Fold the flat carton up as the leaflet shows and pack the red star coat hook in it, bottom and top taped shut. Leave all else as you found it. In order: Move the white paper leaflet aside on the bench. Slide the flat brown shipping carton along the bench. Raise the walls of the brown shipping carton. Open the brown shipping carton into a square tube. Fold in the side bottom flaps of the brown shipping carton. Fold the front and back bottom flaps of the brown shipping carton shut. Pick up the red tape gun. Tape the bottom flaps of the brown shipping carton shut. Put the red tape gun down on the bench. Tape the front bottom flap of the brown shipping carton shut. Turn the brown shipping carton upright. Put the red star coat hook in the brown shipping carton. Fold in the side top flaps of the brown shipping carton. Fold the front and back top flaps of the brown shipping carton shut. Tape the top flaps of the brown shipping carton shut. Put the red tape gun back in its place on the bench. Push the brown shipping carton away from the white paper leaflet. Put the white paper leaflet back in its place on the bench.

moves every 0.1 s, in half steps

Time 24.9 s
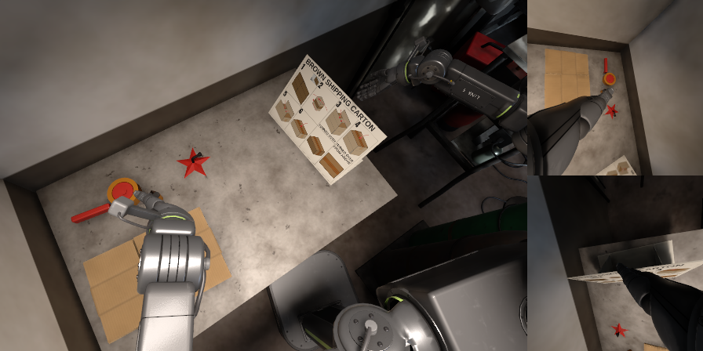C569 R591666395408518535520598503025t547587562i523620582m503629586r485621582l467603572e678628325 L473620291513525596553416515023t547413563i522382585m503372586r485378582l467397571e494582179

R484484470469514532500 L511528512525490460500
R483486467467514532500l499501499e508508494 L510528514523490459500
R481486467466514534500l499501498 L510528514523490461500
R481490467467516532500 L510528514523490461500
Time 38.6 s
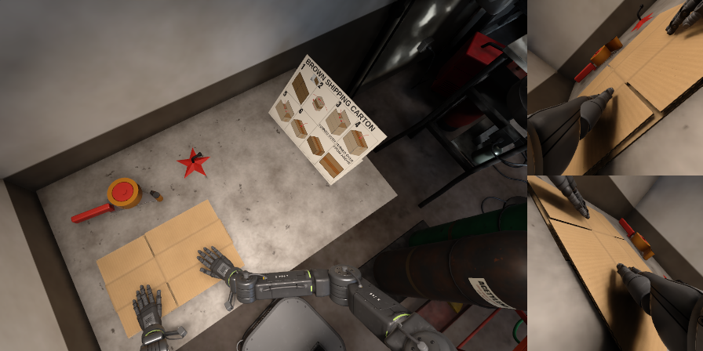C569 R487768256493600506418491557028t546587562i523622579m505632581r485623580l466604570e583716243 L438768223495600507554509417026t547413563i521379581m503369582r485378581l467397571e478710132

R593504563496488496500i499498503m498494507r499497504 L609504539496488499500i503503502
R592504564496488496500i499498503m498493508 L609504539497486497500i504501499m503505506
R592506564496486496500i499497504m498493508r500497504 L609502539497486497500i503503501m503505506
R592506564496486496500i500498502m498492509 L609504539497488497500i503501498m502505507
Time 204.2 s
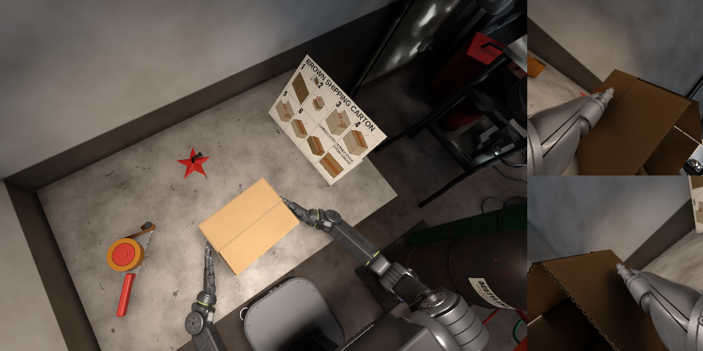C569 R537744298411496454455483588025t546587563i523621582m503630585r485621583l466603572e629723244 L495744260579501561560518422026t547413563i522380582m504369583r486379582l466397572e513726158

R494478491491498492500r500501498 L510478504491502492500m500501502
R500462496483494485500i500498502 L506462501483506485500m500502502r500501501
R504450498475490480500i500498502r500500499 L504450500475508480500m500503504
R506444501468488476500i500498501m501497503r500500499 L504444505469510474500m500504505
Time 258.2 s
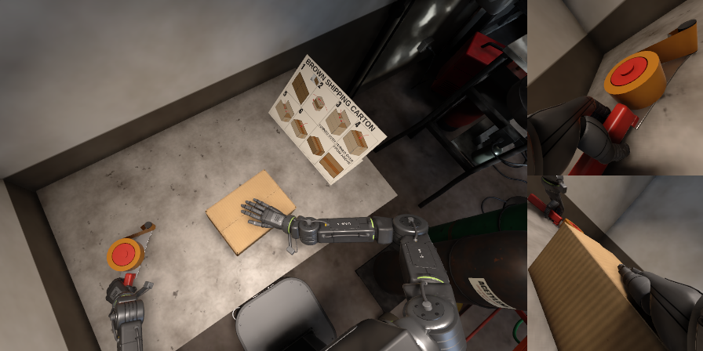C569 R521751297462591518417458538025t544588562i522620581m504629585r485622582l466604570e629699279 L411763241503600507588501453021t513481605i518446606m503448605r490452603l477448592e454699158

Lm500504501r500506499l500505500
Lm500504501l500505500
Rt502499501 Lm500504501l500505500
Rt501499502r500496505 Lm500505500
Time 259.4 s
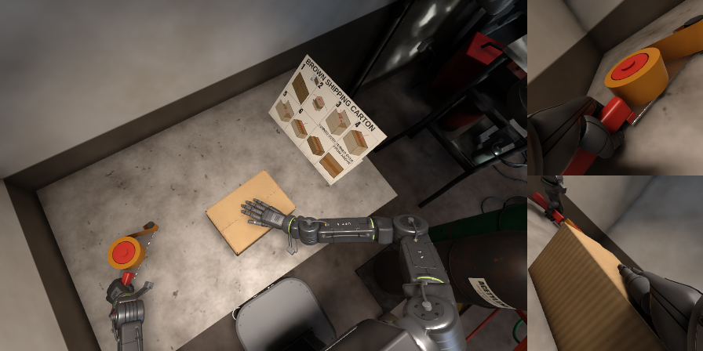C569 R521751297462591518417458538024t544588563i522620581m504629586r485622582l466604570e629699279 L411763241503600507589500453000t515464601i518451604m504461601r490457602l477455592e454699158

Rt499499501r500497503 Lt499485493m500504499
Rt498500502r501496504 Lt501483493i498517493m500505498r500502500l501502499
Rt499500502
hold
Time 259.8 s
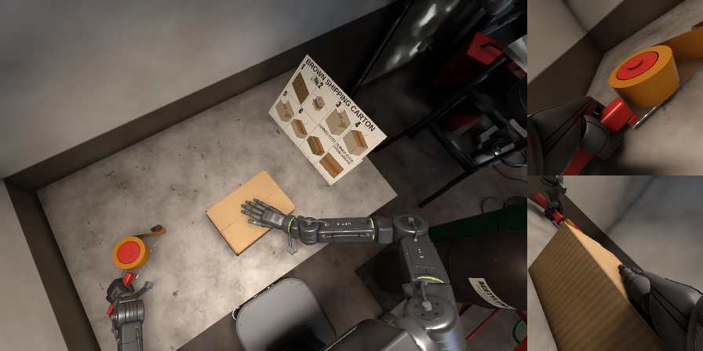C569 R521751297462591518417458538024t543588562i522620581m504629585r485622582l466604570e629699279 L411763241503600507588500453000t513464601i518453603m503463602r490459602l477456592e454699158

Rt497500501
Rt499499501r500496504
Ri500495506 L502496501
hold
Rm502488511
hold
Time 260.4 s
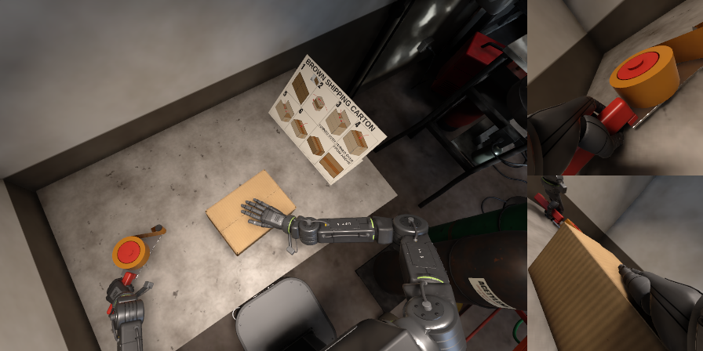C569 R521751297462591518417458538024t543588562i523621581m504629586r485622582l466604570e629699279 L411763241503600507589500453000t514464601i519453604m503463602r490459602l477456591e454699158

Rt500499502r500496505 Lt500484493
Ri499494506
Lt500495498i498509497m501499498r501500498l502501498
Rr500496504 Lt498515500i498512494m501504495r502510494l504506497
Rt499500501i499495505r500497503 Lt499514500r502511493
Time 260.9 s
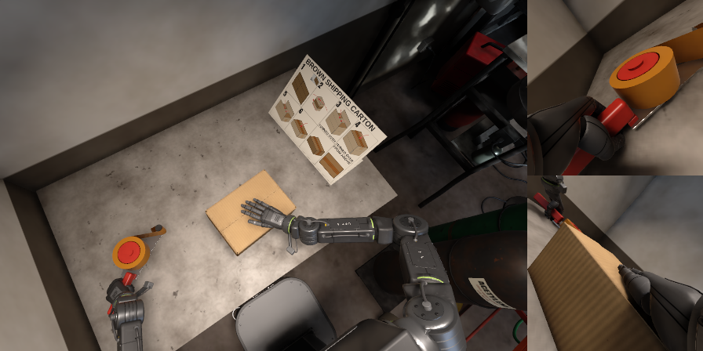C569 R521751297462591518417458538024t543588563i523620582m504629586r485622582l466604570e629699278 L411763241503600507588500453000t513471602i518457602m504465599r491464599l480459590e454699158

Lt499515500i499511495r501511493l502505498
Rr500496504 Lt499510500i499506497r501510492l501502499
Lt499510501i500505497r501510491
Lt500502501i500506496r502509491
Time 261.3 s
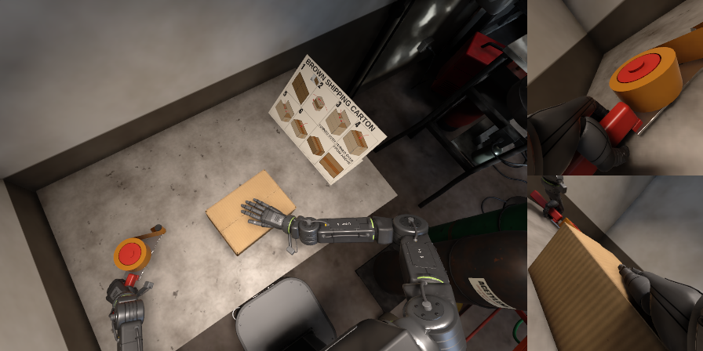C569 R521751297462591518417458538024t543588563i522621581m504629585r485622582l466604570e629699278 L411763241503600507588500453006t512485602i517466597m504467597r492476589l481462588e454699158

Lt500493501i500506496r503508490
Lt501489500i499505497r503507490
Lt502482498r503507490
Lt503477495i500504496r501506490
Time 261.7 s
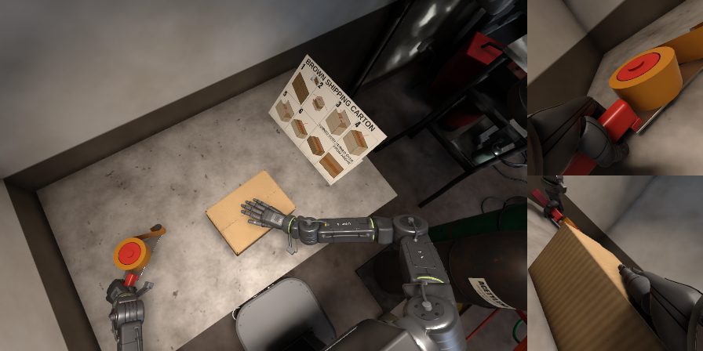C569 R521751297462591518417458538024t543588563i522621581m504629585r485622582l466604570e629699279 L411763241503600507588500453000t513477603i516470595m504467597r495482582l481462588e454699158

Lt503475493i500506495r500505492
Lt504476491i500507494r500503494
Ri500495506 Lt504478490r500503495
Lt503479489r500503494
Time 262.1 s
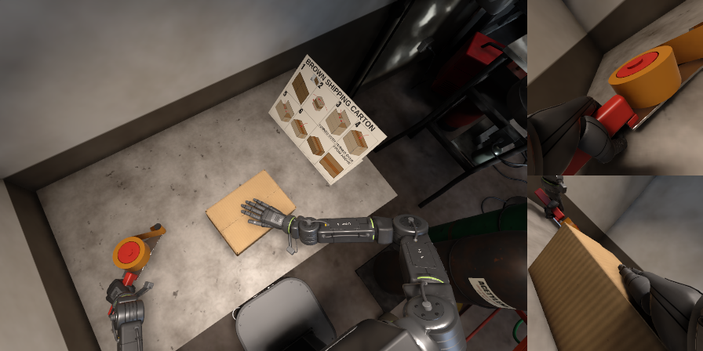C569 R521751297462591518417458538024t543588563i522621581m504629585r485622582l466604570e629699279 L411763241503600507588500453000t514473603i517467596m504467597r495485575l481462588e454699158

Rt499500501 Lt503482490i500502497m500503495r499496500l501503497
Ri500496505 Lt502486493i500504496m500509491r499497500l504509494
Ri500495505 Lt501490496i499505495m500509491l504509494
Ri500494506 Lt500495499i499507493m501508490l503508493
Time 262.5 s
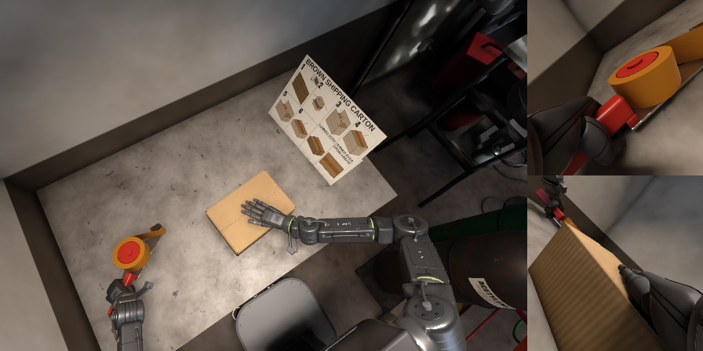C569 R521751297462591518417458538024t543588563i523621581m504629585r485622582l466604570e629699279 L411763241503600507588500453000t514472601i517465595m504474589r494483574l483469584e454699158

Ri500495505 Lt499499502i499507494r500499500l503506494
Rt500499500 Li499507494m500503494
Ri500494505 Lt498503501i499507493m500503494l503503495
Rm502488512
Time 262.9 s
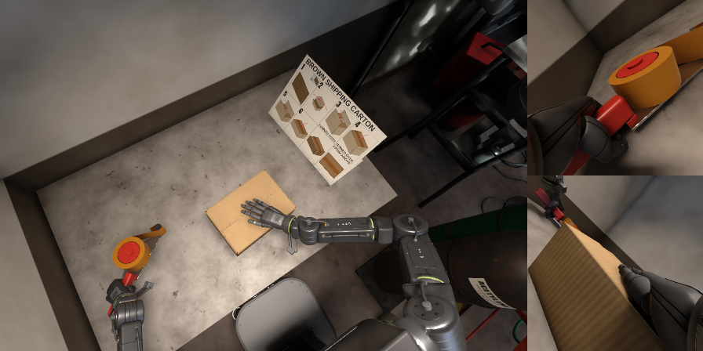C569 R521751297462591518417458538024t543588562i523621581m504629585r485622582l466604570e629699279 L411763241503600507588500453000t514475604i516469592m504476585r494482575l484474578e454699158

Rt499500501r501496505 Lm500502494l503502496
Rt500500501i499495505 Li499505494m500502495l502501496
Rt499500502i499496505m502489511 Lt498499499i499505493m500501495l502501496
Rt497500502m502488511r500497504 Lt496496498i500505493m500501495l502501496
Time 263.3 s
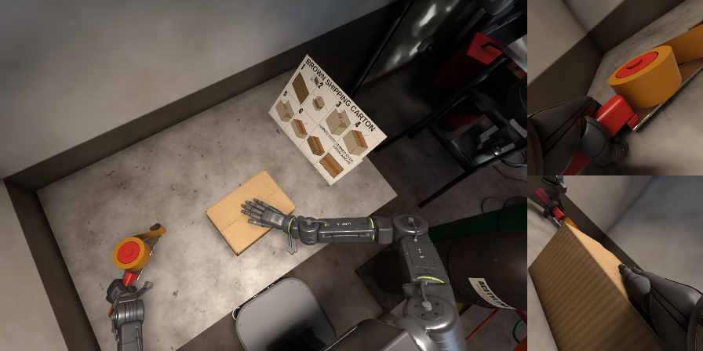C569 R521751297462591518417458538024t543589562i522621581m504629585r485622582l466604570e629699279 L411763241503600507588500453000t513478603i516474585m504477581r494482574l484476574e454699158

Rr500496505 Lt495498498i500505493l503501496
Rt498499502i499494506r500495505 Li500504494m500501495l503501496
Rr501493507 Li500503494m501501494l503500496
Rt498499502i500494506 L500486500l502500496
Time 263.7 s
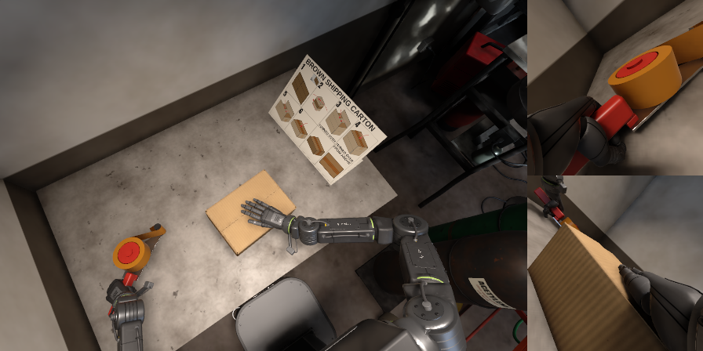C569 R521751297462591518417458538024t543588562i522620581m504629586r485622582l466604570e629699278 L411763241503600507588500453000t510478602i516476582m504477577r494482574l485477570e454699158

Rt498500502i500494506r500496504 L500470500m500501494l502500496
Rr500497503 L500444500
Ri499494507 L502428501m500500495l502501495
Rt500499501 L502438501t498498500m500500495l502501495
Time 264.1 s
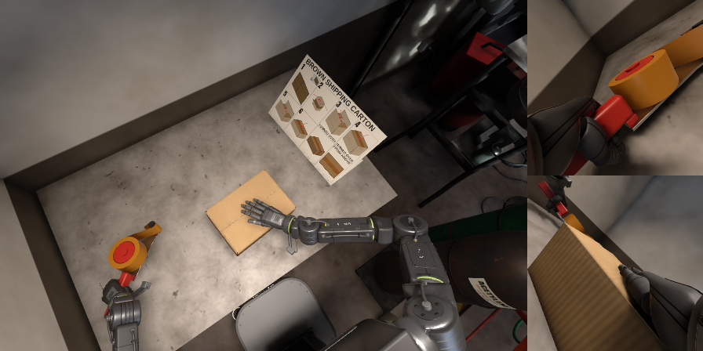C569 R521751297462591518417458538023t542589563i522620582m504629586r485622582l466604570e629699278 L411755241503600506588500453000t509478602i516476581m504477572r494482574l485477567e452696156

Ri500494506 L502460501m500500495l502501495
Rt501498501i500494506 Lm500500494l502501495
Ri500495505 Lt500498499m501501493
Rt501499501i500495506
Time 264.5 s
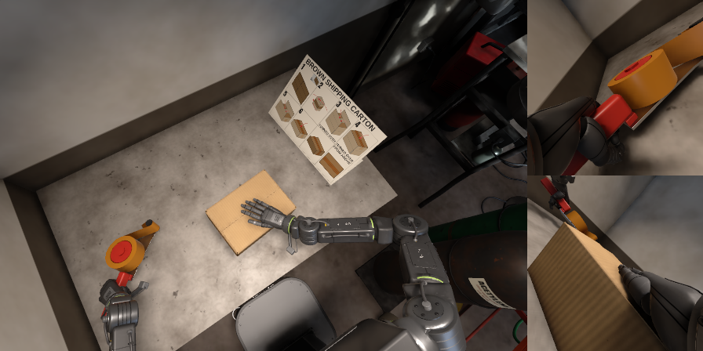C569 R521751297462591518417458538024t543588562i523620581m504629586r485622582l466604570e629699278 L411752241503600506588500453000t508477601i516476580m505476571r494482574l486478566e451694156

hold
Rt502499501i499494506 Li500499497m500499495r499498498l501499498
Rt500499501i499495506 Lr499499497l501499497
Lr500500496
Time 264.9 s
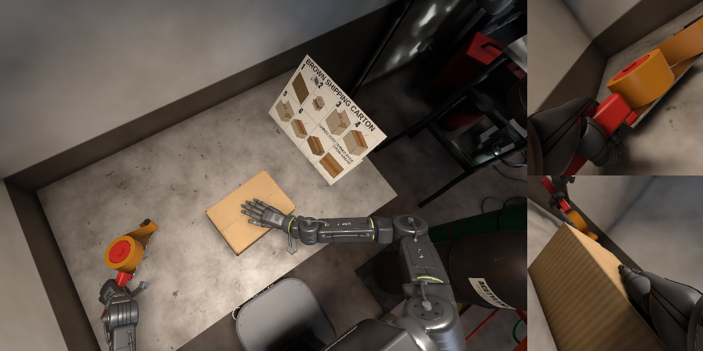C569 R521751297462591518417458538025t543588562i523621581m504629586r485622582l466604570e629699278 L411752241503600506588500453000t508476601i516474579m505475570r493480573l485477566e451694156

Ri499495505 L502496501504500500500t499499499r500500495
Rt502499501i499494506 Lt497499499
Ri499495505 Lt495499499r500500496
Rt503499500i499494506 Lr500500495l502500497
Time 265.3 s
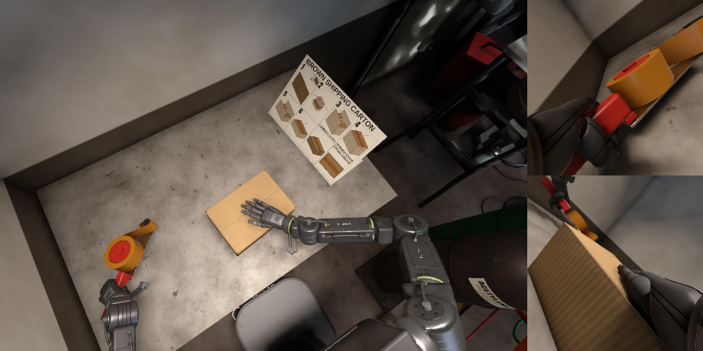C569 R521751297462591518417458538025t544587563i522620582m504629586r485622582l466604570e629699278 L411751241503600506588500453000t505475600i516474579m505475570r494480569l485477566e451694155

Rt501500500i500495505
Ri500495505
Rt501500500i500495504 Lr499500496
Rt499500500i500495504
Ri500496503r500497503 Lr499500495
Ri500496502 Lr499500495
Rt501500500i500497502m502489510 Lr500501494
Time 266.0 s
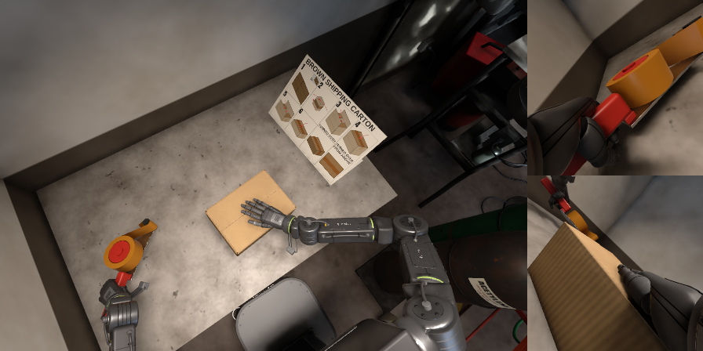C569 R521751297462591518417458538025t544588562i523621581m504629585r485622581l466604570e629699278 L411751241503600506588500453000t504476600i516474579m505475570r493479567l485477566e451694155

Rt502500500i500497501
Rt501500500i500496502 L503494499
Rt499500501i500499500 L501466498
Rt498500501i500497503m502488512 L502428501
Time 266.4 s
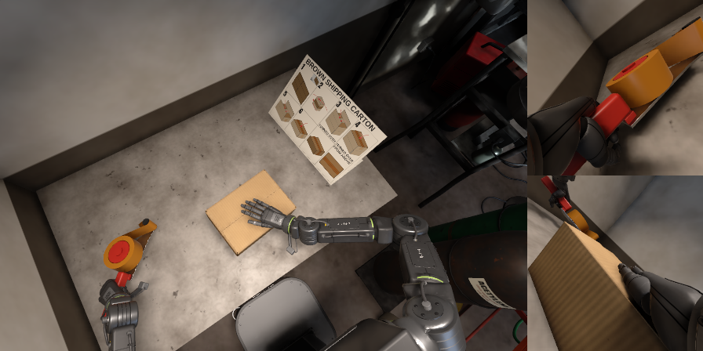C569 R521752297462591518417458538024t544588561i523621579m504630585r485622581l466604570e629699279 L411749241503600506588500453000t504476600i516474579m505475570r493480567l485477566e451694155

Rr500496505 L516410512506506510500
Ri499497504 L538414525507514523500
Rt498499502i499497505r500495505 L557428537509522531500
Rm502487512 L563434542511526537500
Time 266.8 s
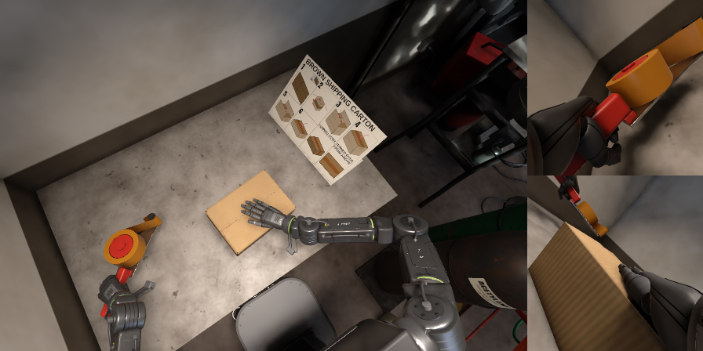C569 R521751297462591518417458538024t543588561i522621580m504630585r485622581l466604570e629699279 L416736245491599509583512446000t504476600i516474579m505475570r493480567l485477566e449690153

Rt499499502 L565436543512526538500
Rt500499502i500497504r500495505 L565436543512526538500e501506505
Ri500496505m502487512r500495506 L567438544513528536500e502506508
Rt500499502 L567438544512528535500e502508513
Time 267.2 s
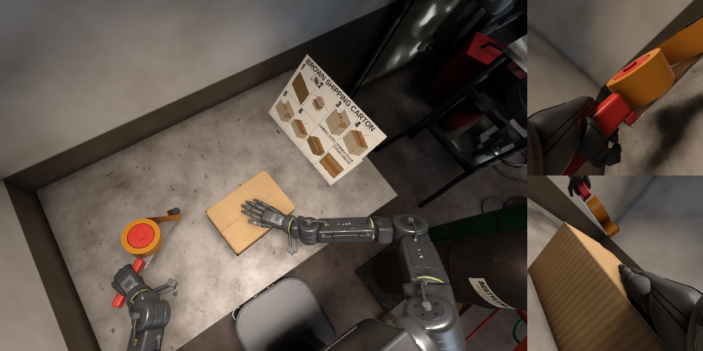C569 R521751297462591518417458538025t544588562i522621581m504629585r485622581l466604570e629699279 L425727251474595516571530437000t503476600i516474579m505475570r493480567l485477566e449691154

L567438544513528533500e503510514
Rt499499502 L565436543513528533500
L565436543514530534500i500500499
Rt499499502r500495505 L565436543513530533500i500499498
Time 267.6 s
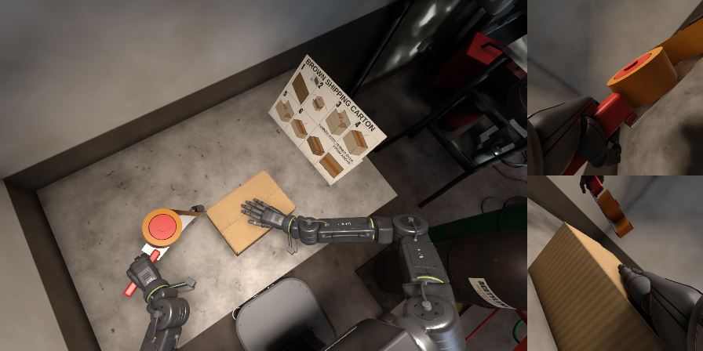C569 R521751297462591518417458538025t544588562i522621581m504629585r485622582l466604570e629699279 L437715260457586529549549428000t503476600i516474578m505475570r493480567l485477566e450693156

L567438544513530533500
Rt500499502m501487512 L567436544513530533500
L567436544511532532500
Ri500495504 L567434544511532532500
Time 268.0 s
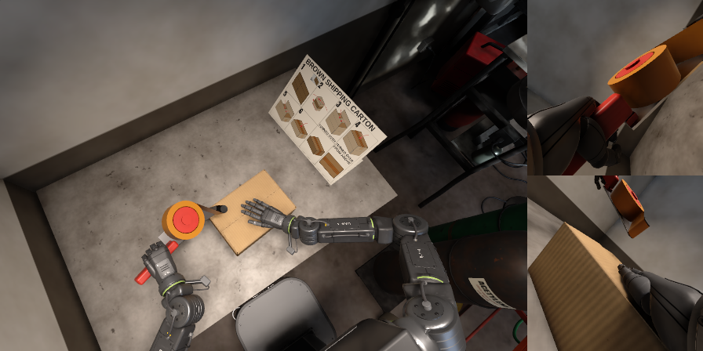C569 R521751297462591518417458538025t544588562i522621581m504629585r485622582l466604570e629699279 L446705267448576540528559425000t503477600i516473576m505475570r493480567l485477566e451696161

Rt499499502 L568434545511532532500
L567432547511532532500e494496541
Ri500495505 L569432548508532533500
L569430548507534532500
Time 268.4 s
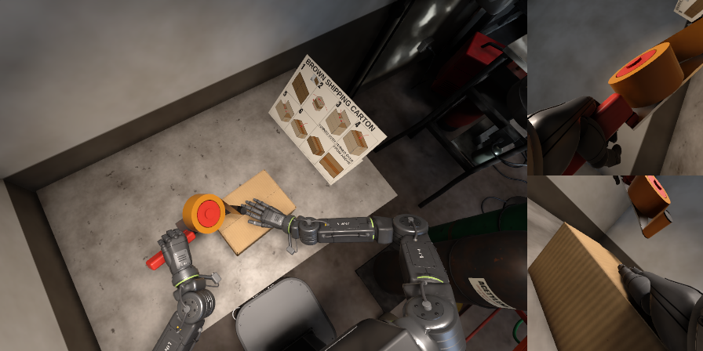C569 R521751297462591518417458538024t544588562i522620581m504629585r485622582l466604570e629699279 L458693276442561555498566425000t503477600i516473576m505476570r493480567l485477566e450696167

Ri500496505 L572432550505534531500
L574434551505534531500
Ri500495505 L578442556505534531500
L583450559505534531500
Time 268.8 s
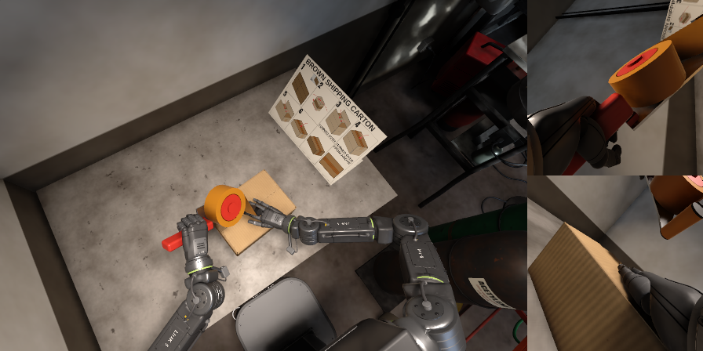C569 R521751297462591518417458538024t544588562i522620581m504629585r485622582l466604570e629699279 L471682286443548566471564429000t503477600i516473576m505476570r493479567l485477566e449694177

Rt500499502i500495505m502487513 L588460564503532530500
Ri500495506 L593472567502532532500e509484582
L595484571499532532500e514482585
Rt499499502m502488511 L599496573499532532500
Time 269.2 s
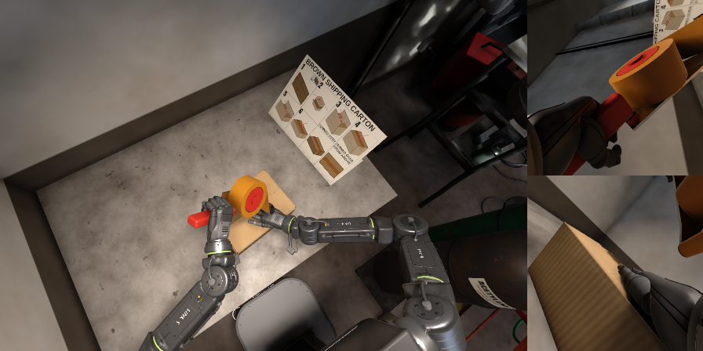C569 R521751297462591518417458538025t544588563i523620581m504629586r485621582l466604570e629699279 L486677297447537576447556436000t503477600i516473576m505476570r493479567l485477566e451692191

Ri500496505m501487512 L600504574498530534500
Rt499500501 L602508575498530534500
Rm501488511 L603510578497528536500
Ri500495505 L603510578496528535500
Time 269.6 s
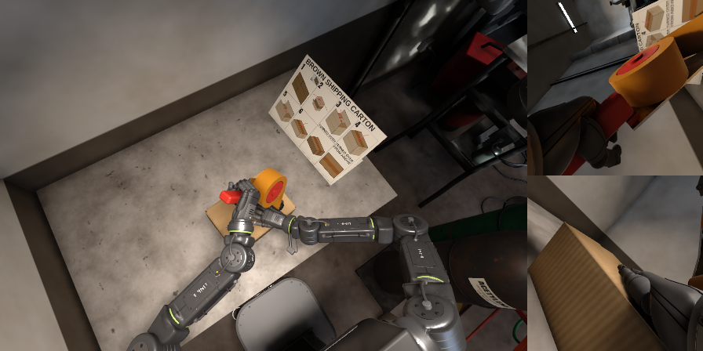C569 R521751297462591518417458537025t544588563i523621581m504629586r485621582l466604570e629699278 L503678311453527584427542446000t503477600i516473576m505476570r493479567l485477566e456690205

Rt498500501i500494506 L603510578496526535500
Ri500495505 L603510578496526535500e544448594
Ri500496504m501487512 L604510579496526537500e550444592
L604508579498524538500
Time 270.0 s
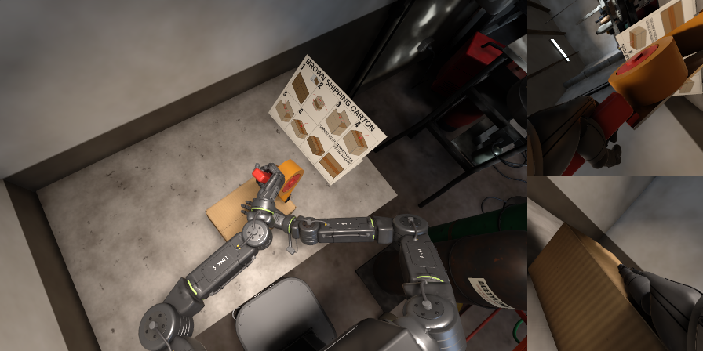C569 R521751297462591518417458537024t544588562i523621581m504629586r485622582l466604570e629699278 L521680324461518590413523457000t503477600i516473576m505475569r493479567l485477566e464684221

L604510579498522538500
L601508577499522537500
Rm501487511 L576506557498516527500
Ri500496505r499496504 L542502532
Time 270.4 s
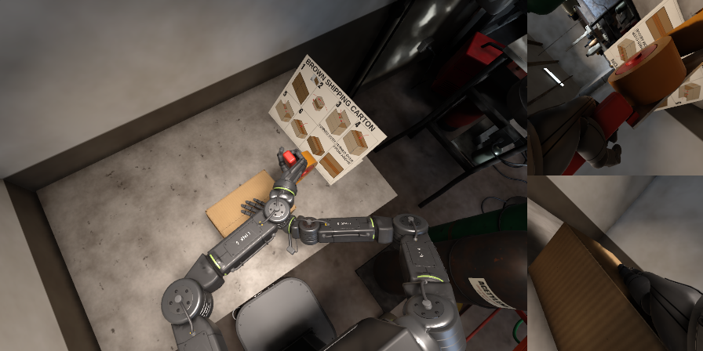C569 R521751297462591518417458537024t544588562i523621581m504629585r485622582l466604570e629699279 L537681336468511594406504467000t503477600i516473576m505475569r493479567l485477566e476676234

L513500510498504503500
Ri499495505m501487512r499496505
Ri499496504m501486513
Rm501487512
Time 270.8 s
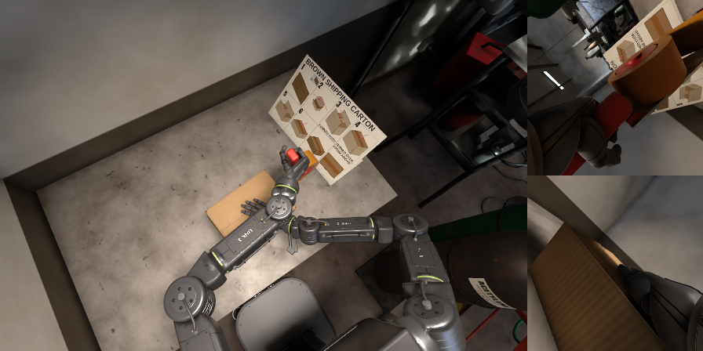C569 R521751297462591518417458537024t543588562i522621581m504629585r485622582l466604570e629699279 L538681337469511594405503468000t503477600i516473576m505475569r493479567l485477566e477674235

Ri500495505m501486513r499497504
Rr500496504 L498498499497500498500
L497500498
Rr500495505
Ri500495505r499496504
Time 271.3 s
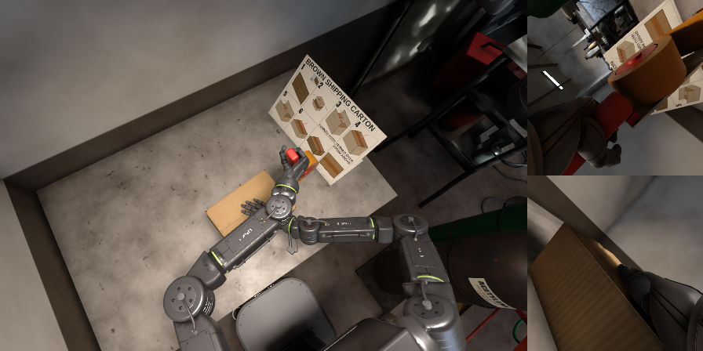C569 R521751297462591518417458537024t544588562i523620581m504629586r485621583l466604570e629699279 L537681337469512594405503468000t503477600i516473576m505475569r493479567l485477566e477674235

Rm501487512r499496503
hold
Ri499495506r500497503
Rr500497502
Ri499495505r500497502 L502512501500498500500
Rr499497501 L512544512503494502500
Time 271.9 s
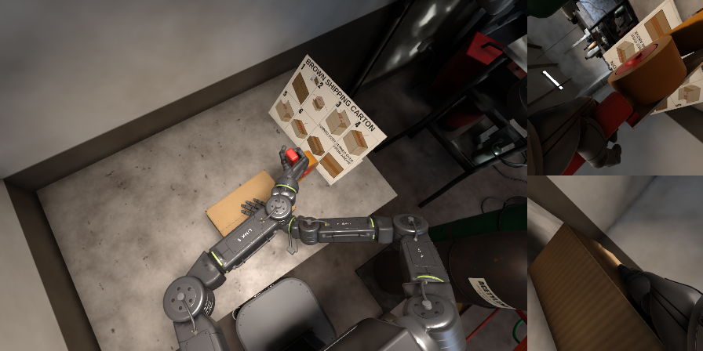C569 R521751297462591518417458537024t543588562i522620582m504628586r485621583l466604570e629699279 L537682337468512594405503468000t503477600i516473576m505475569r493479567l485477566e477674235

Ri500495505r499498500 L514572515504490505500
Rm501488512r499498500 L503582507501492505500
Rr500497501 L487568490500494504500
Rr500497501 L474542477498498503500
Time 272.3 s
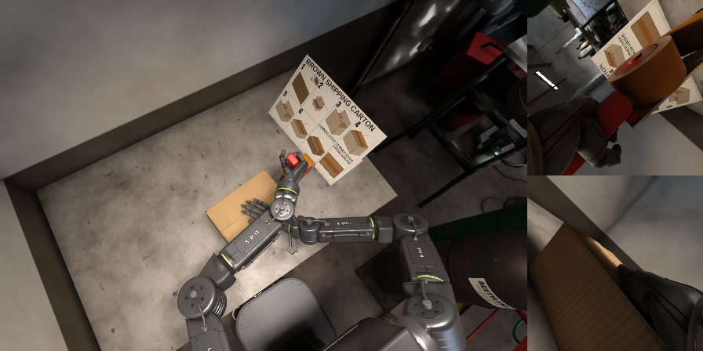C569 R521751297462591517417458537025t544588562i523621581m504630585r485621580l466604570e629699279 L538694338464509593407500464000t503477600i516473576m505475569r493479567l485477566e483684234

Rt498499502m501488511 L470520475495498504500
Rr500498502 L478508482489496510500
L486502492485496514500e484454516
Rt499499502m501487512r500499503 L493502496483496518500e491444523
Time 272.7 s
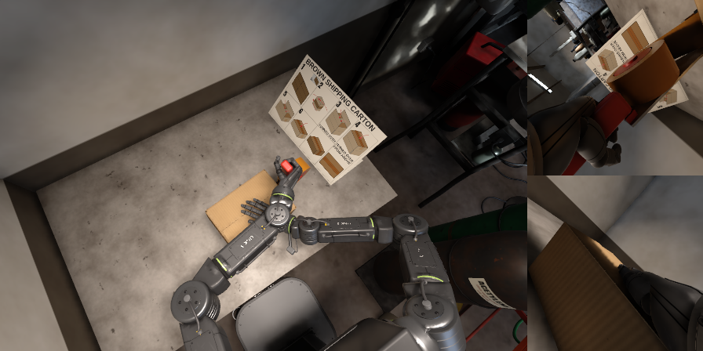C569 R521751297462591517417458538025t543588562i523621581m504629585r485621580l466604570e629699279 L535697335462511592408494462000t503476600i516473576m505475569r494479567l485477566e479682233

Rt500499502 L495500497485496514500e495450520
Rm501486513r501498504 L497500498489498510500m500500496
Li500500499
Rt499499502i499494507m500486513 Lt499500500
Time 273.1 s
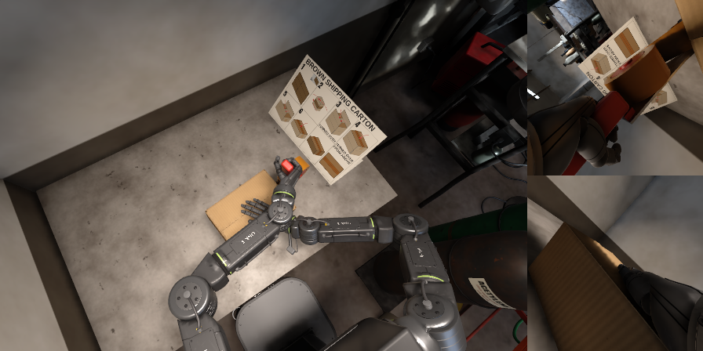C569 R521751297462591517417458538025t544588562i523621581m504629585r485622581l466604570e629699279 L534697335459514590409485461000t503475600i516473577m505474569r494479566l485477566e478677235

Rr500497504 Lt498500500i500500498
hold
Ri499495505
L498498496493506508500
